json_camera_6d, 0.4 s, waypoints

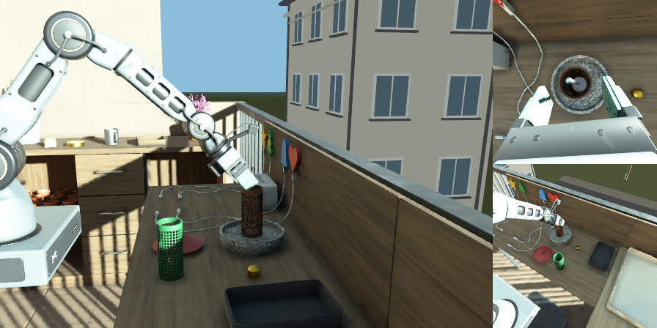R -5 40 1084, 60 72 35, 31 20 -93, 78. Camera 456, 1 -98 -22
{"arm": {"position": [-0.005, 0.040, 1.084], "rotation": [0.740, -0.665, 0.102, 0.309, 0.201, -0.930], "gripper": 0.078}}

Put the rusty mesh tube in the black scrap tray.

{"arm": {"position": [0.020, 0.063, 1.097], "rotation": [0.740, -0.664, 0.103, 0.309, 0.200, -0.930], "gripper": 0.078}}
